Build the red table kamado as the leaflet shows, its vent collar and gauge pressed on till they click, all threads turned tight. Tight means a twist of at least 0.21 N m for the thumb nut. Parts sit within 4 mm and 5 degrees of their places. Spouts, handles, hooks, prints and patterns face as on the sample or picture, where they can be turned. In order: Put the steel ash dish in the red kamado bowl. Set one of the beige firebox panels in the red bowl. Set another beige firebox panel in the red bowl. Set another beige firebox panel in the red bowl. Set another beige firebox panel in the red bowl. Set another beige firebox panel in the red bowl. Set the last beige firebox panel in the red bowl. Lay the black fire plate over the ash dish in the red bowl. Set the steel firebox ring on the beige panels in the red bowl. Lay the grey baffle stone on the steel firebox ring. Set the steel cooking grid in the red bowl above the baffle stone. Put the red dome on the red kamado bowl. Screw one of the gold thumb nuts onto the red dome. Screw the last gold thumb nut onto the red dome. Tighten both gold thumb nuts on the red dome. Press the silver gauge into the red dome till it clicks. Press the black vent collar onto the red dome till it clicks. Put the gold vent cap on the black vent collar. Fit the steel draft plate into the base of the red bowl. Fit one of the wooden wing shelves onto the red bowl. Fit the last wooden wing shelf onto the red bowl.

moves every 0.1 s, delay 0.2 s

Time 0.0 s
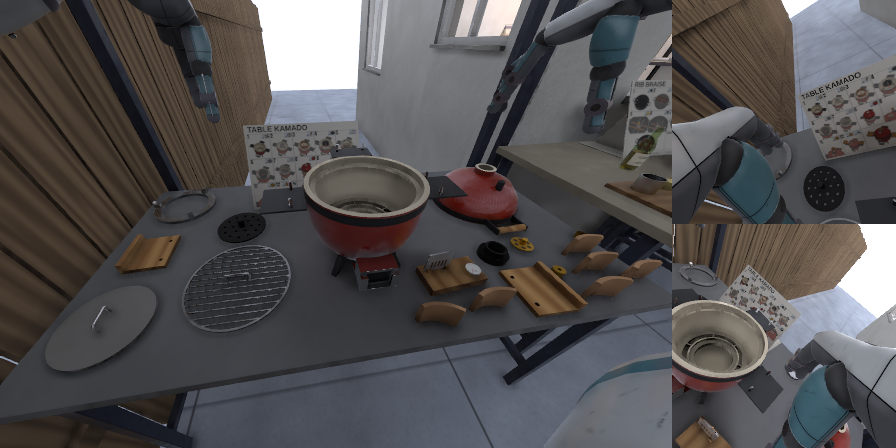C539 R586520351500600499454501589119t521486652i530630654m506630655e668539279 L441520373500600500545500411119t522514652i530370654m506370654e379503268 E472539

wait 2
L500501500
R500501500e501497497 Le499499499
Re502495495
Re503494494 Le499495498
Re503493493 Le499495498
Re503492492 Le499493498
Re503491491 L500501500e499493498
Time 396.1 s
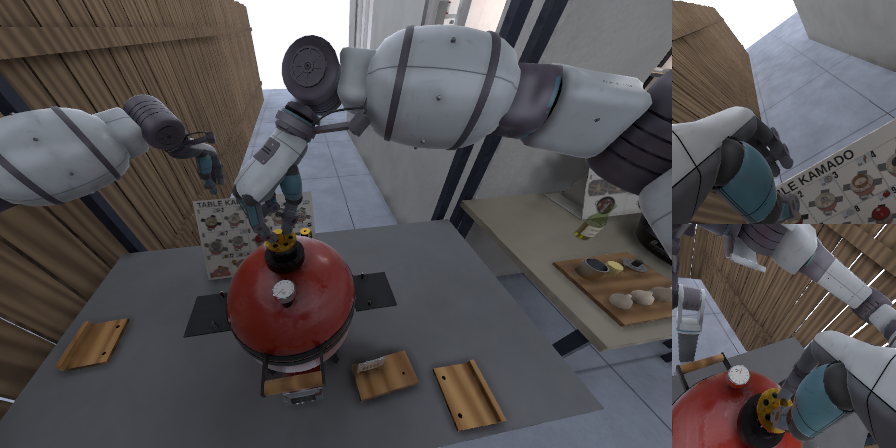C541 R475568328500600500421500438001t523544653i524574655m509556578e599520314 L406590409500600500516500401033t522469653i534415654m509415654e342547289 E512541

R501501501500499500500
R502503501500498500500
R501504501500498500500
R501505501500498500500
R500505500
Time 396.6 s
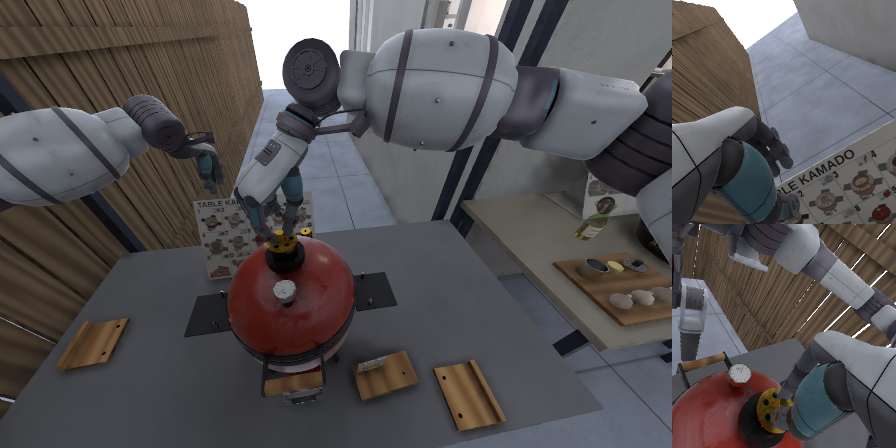C541 R475569328500600500423500437001t523544653i524574655m509556578e599520314 L406590409500600500516500401033t522469653i534415654m509415654e342547289 E512541

R500505500
R500505500
R500506500
R500504500
hold
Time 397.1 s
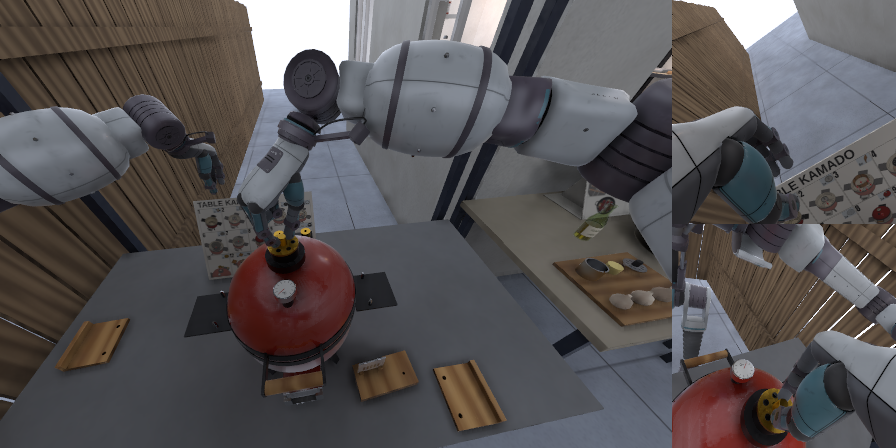C541 R475572328500600500423500436001t523544653i524574655m509556578e599523314 L406590409500600500516500401033t522469653i534415654m509415654e342547289 E512541

hold
R500501500t501510497i501490497
Rt500503499i500497499
Rt500499500i500501500
hold
Ri500501500
Rt500499500
Rt501497500i500503500
Rt500491500i499507500m500498503
Ri499507500m500499505
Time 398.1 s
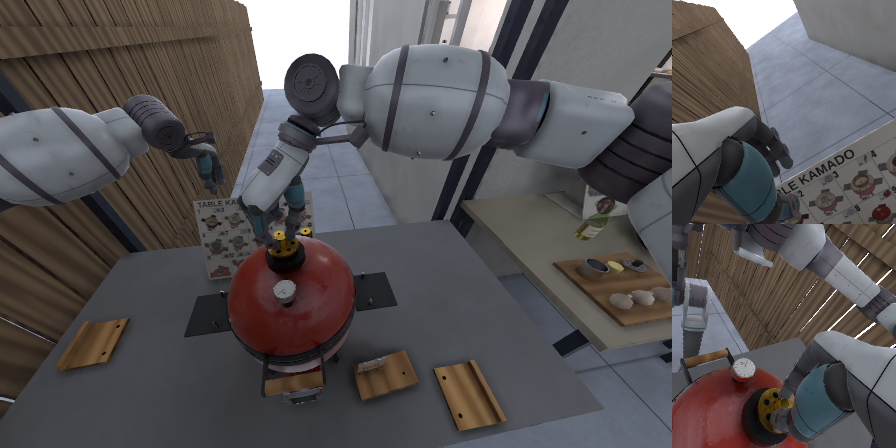C541 R475573328500600500423500436004t522542653i524577655m509556578e599523314 L406590409500600500516500401033t522469653i534415654m509415654e342547289 E512541

Rt499495500i499503500m500500507
Rm500500508
Rm500500504
Rm500500503
Rm500500503
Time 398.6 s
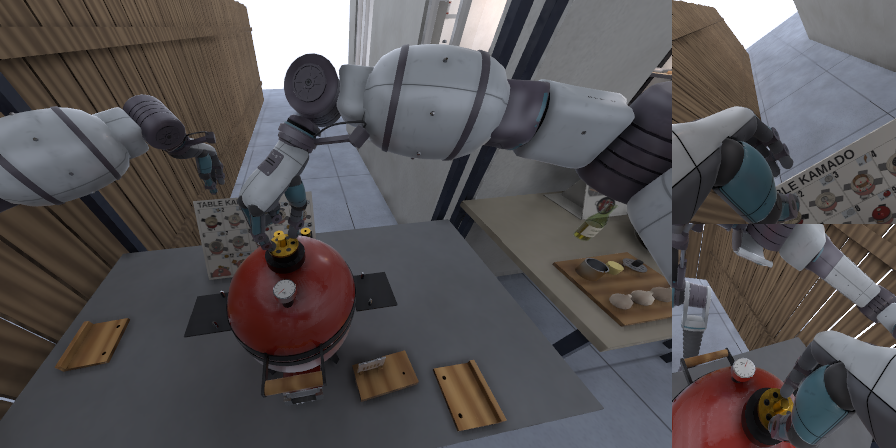C541 R475573328500600500423500436015t522534653i523583655m509555586e599523314 L406590409500600500516500401033t522469653i534415654m509415654e342547289 E512541

hold
Rm500500503
Rm500500503
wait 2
R500499500t500504500i501496500
Rt500506500i501495500
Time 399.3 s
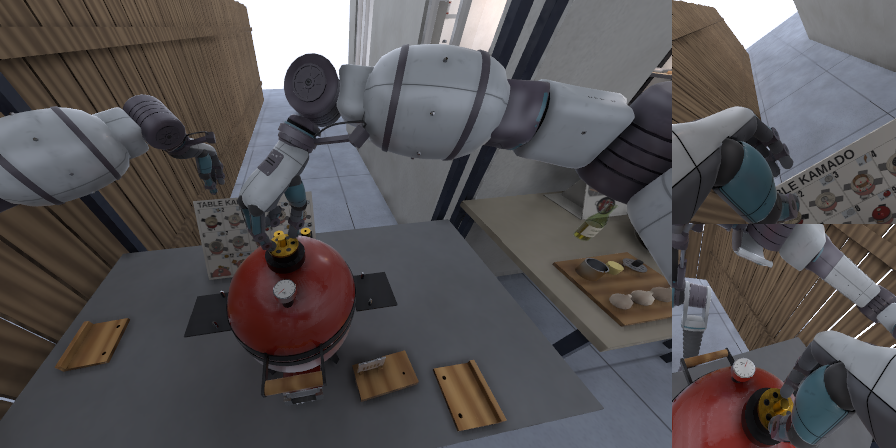C541 R475573328500600500423500436015t522533653i523583655m509554593e599523314 L406590409500600500516500401033t522469653i534415654m509415654e342547289 E512541

Ri501495500
R499500499t499505500i500495500
Rt499505500i500495500
Rt500505500i501495500
Rt500500499i501494500
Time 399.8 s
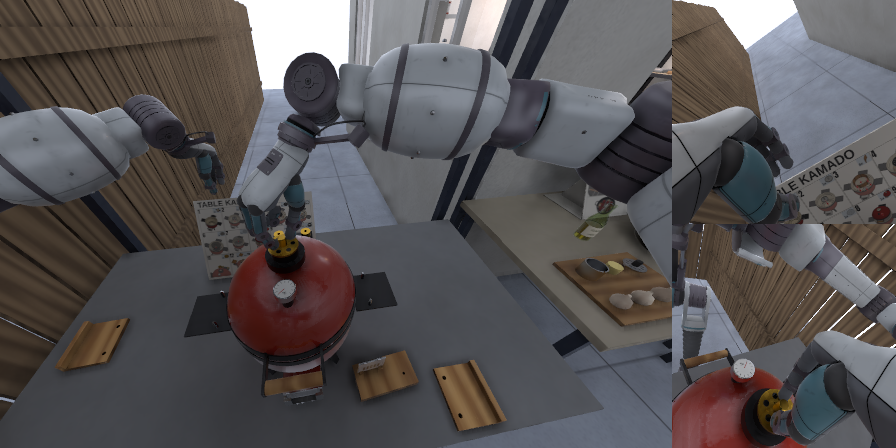C541 R475573328500600500423500436005t521540654i524576655m509554593e599523314 L406590409500600500516500401033t522469653i534415654m509415654e342547289 E512541

R500501500t500504499i500496499
R500501500500502500500t501508498i501494498m500500497
R500501501500505500500t501512497i501492497m500499496e505495497
R501500501500506500500
R500500500500505500500t501511497i501490497m500500496
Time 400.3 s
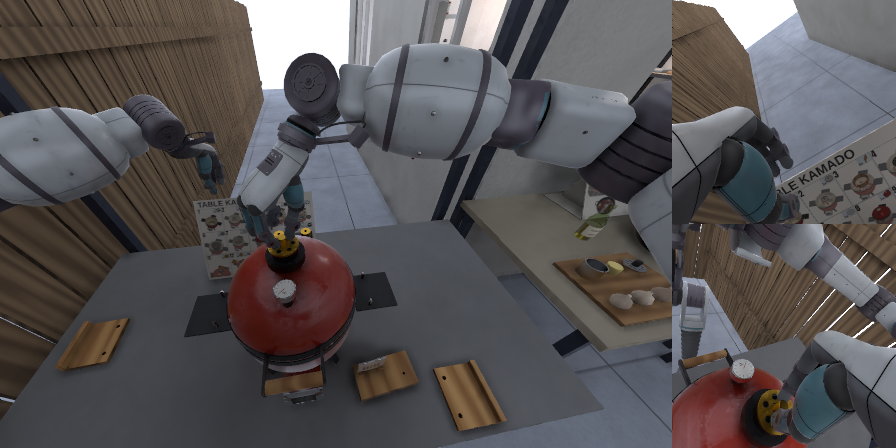C541 R475573328500600500422500437002t521542654i524573655m509555591e599523314 L406590409500600500516500401033t522469653i534415654m509415654e342547289 E512541

R500501500500503500500m500500496
R500500500m500500496
Rm500500496
hold
R500500500500501500500m500500496
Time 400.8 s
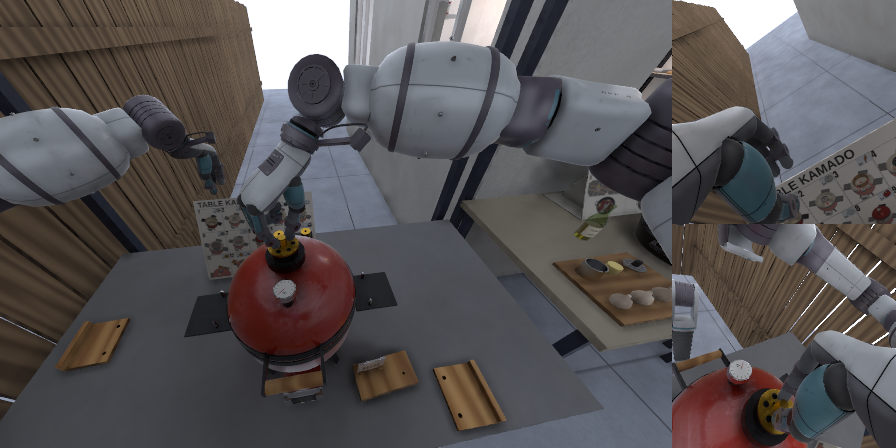C541 R475573328500600500418500442001t521543653i524573655m509554585e601522313 L406591409500600500516500401033t522469653i534415654m509415654e342547289 E512541

R500500500500502500500
R500500500500503500500t502510497m500501497
R500500500500504500500
R500500500500503500500
R500500500500502500500
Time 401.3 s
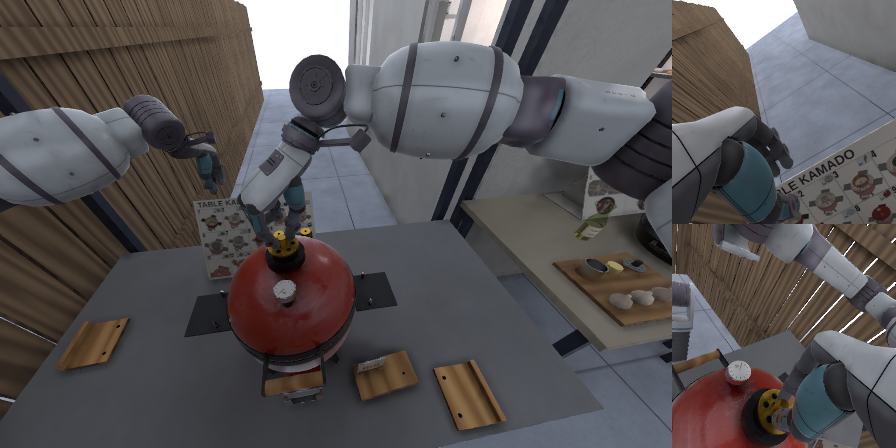C541 R475573328500600500416500445001t521543653i524573655m509555580e601521313 L406590409500600500516500401033t522469653i534415654m509415654e342547290 E512541

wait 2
Rt501505499i501495499
Rt499500500i500499500
Rt500499500i500501500
hold
Rt501499500i500501500
Ri500501500
Rt500495500i499505500m500500501
Rt500493500i499508499m500499506
Ri499506500m500499505
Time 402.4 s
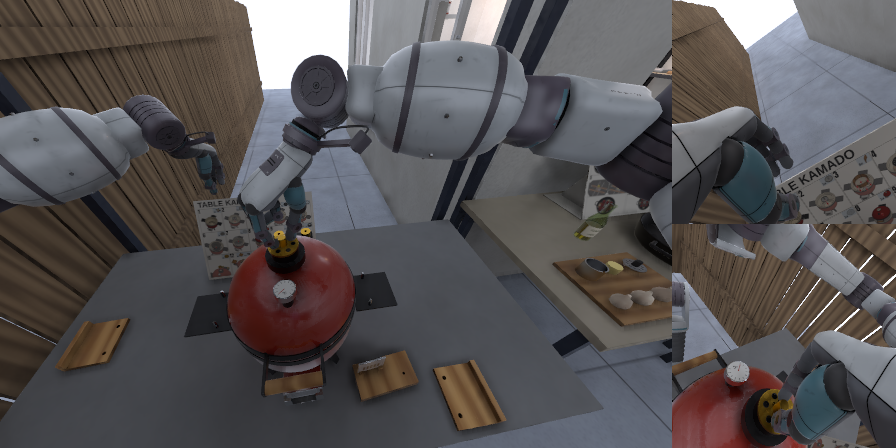C541 R475573328500600500415500447005t521540653i524576655m509555579e602521312 L406591409500600500516500401033t522469653i534415654m509415654e342547289 E512541

Ri500503500m500497506
Rm500500507
hold
Rt501500500m499502505
hold
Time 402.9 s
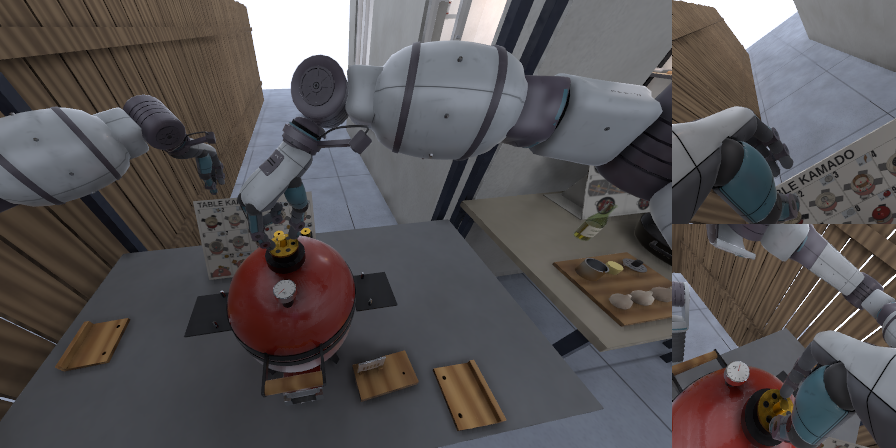C541 R475573328500600500415500447014t521534653i523583655m509553588e602521312 L406590409500600500516500401033t522469653i534415654m509415654e342547290 E512541

hold
Rm500500501
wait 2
R500491500
R502482501t500499500i500501500e500489498
R509475506503501502500t500496500i499504500e511486492
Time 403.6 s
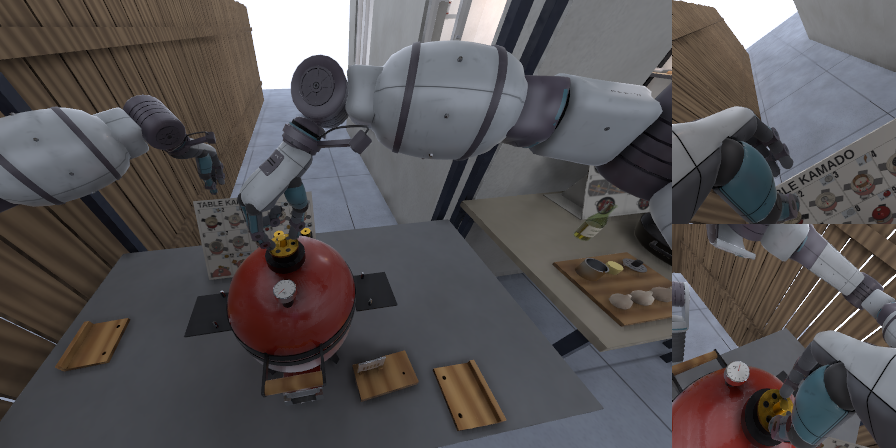C541 R475573328500600500415500447014t521534653i523583655m508554593e602521312 L406590409500600500516500401033t522469653i534415654m509415654e342547290 E512541

R519473513505502503500t500492500i499507500e521489487
R532479520508504505500t500490500i498510500e531497482
R541489526510505506500t500489500i499511500e539502477
R545502528510505506500t500489500i499511500e542511475
R544510529511505506500t500489500i500511499e540516474
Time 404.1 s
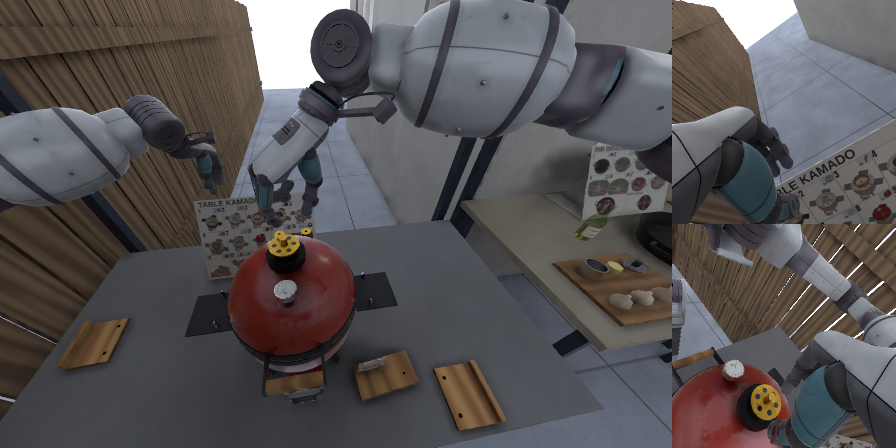C541 R483561334496600508413501450025t521526653i522590655m508554593e610516307 L407591409500600500516500401033t522469653i534415654m509415654e342547290 E512541

R541517528511505506500t500489500i500511500e537519474
R539520527511504505500t500488500i500511500e533520475
R537520525510504504500t500490500i500509500e530521476
R533518522509504504500e525518478
R524513516507503503500
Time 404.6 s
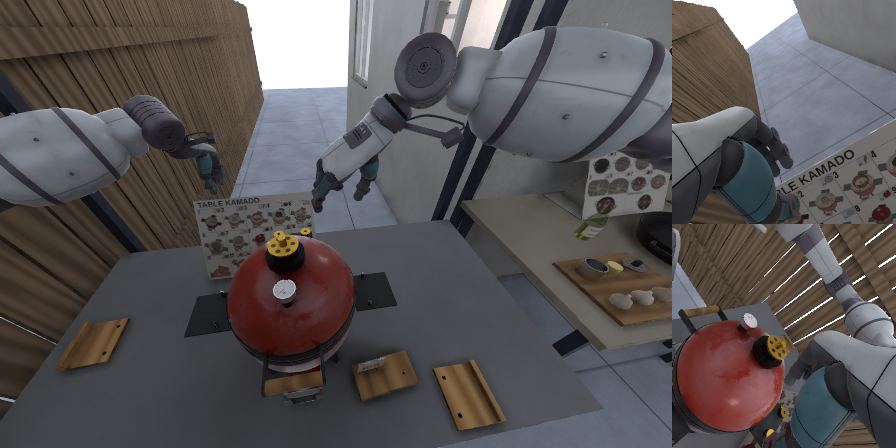C541 R506567350487595528409500458052t521509654i521608655m508554593e631525293 L406591409500600500516500401033t522469653i534415654m509415654e342547290 E512541

R516509511505502501500
R507504505
hold
hold
hold
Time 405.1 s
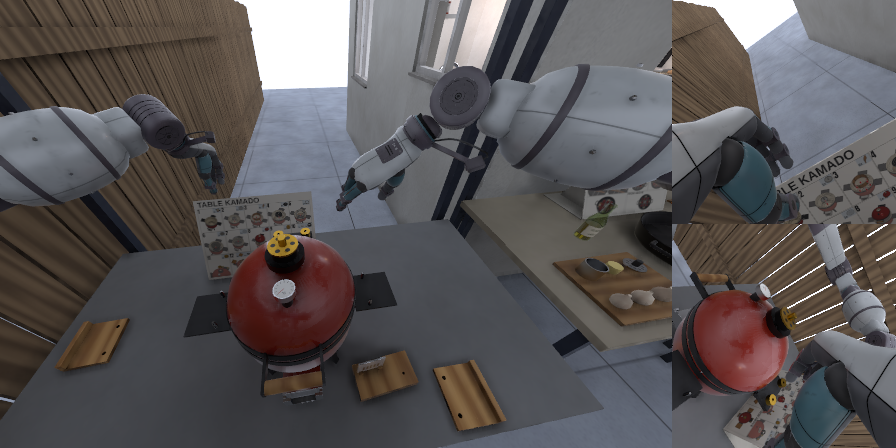C541 R517573358484591539407500462060t521503654i522613655m508554593e639531285 L406590409500600500516500401033t522469653i534415654m509415654e342547289 E512541

hold
B494498500
B483494501
B471489501
B460485501
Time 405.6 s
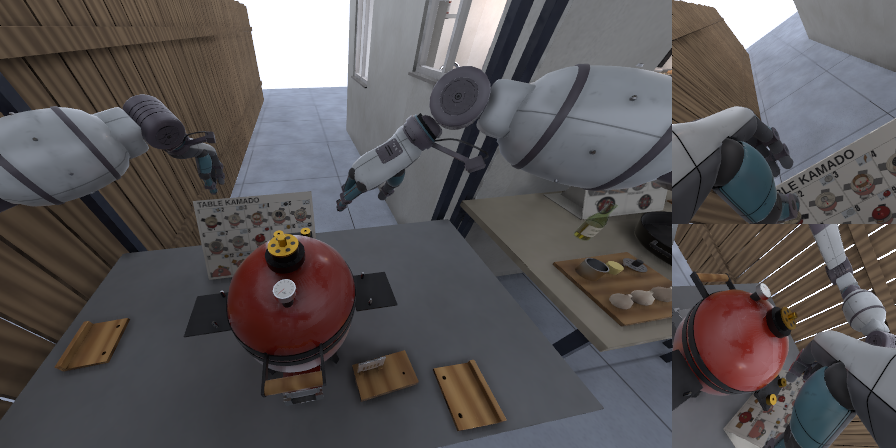C542 R517573357485591539407500462060t521503654i522613655m508554593e639531284 L406591409500600500516500401033t522469653i534415654m509415654e342547289 E512541

B451482501
B445479502
B442478502
B441478502
B442478502
